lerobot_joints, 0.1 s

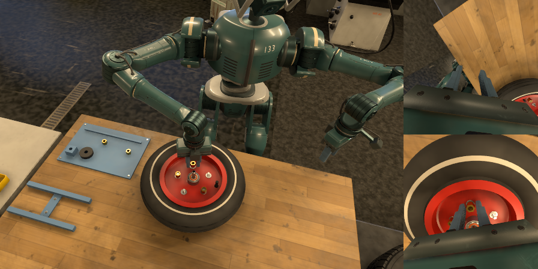R joints 101 42 -110 110 -86 76 -126, 425 -164 83, -1 0 -100, -21 98 0, 24. L joints 100 61 -88 111 -81 98 90, 418 269 195, 0 -1 -100, 63 -78 1, 39. Torso joints 399. Base. Camera 981 -126 894, -65 -2 -76, -8 100 5
{"right_j1.pos": 100.8, "right_j2.pos": 41.9, "right_j3.pos": -109.5, "right_j4.pos": 109.8, "right_j5.pos": -86.0, "right_j6.pos": 76.0, "right_j7.pos": -126.0, "right_grip.pos": 22, "left_j1.pos": 100.5, "left_j2.pos": 60.7, "left_j3.pos": -88.0, "left_j4.pos": 110.9, "left_j5.pos": -80.6, "left_j6.pos": 98.0, "left_j7.pos": 90.1, "left_grip.pos": 35, "t1.pos": 399.2, "forward.pos": 0.0, "left.pos": 0.0, "turn_left.pos": 0.0}

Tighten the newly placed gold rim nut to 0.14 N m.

{"right_j1.pos": 101.4, "right_j2.pos": 41.7, "right_j3.pos": -110.0, "right_j4.pos": 109.8, "right_j5.pos": -85.7, "right_j6.pos": 75.8, "right_j7.pos": -141.0, "right_grip.pos": 12, "left_j1.pos": 100.5, "left_j2.pos": 60.7, "left_j3.pos": -88.0, "left_j4.pos": 110.9, "left_j5.pos": -80.5, "left_j6.pos": 98.0, "left_j7.pos": 90.1, "left_grip.pos": 35, "t1.pos": 398.9, "forward.pos": 0.0, "left.pos": 0.0, "turn_left.pos": 0.0}
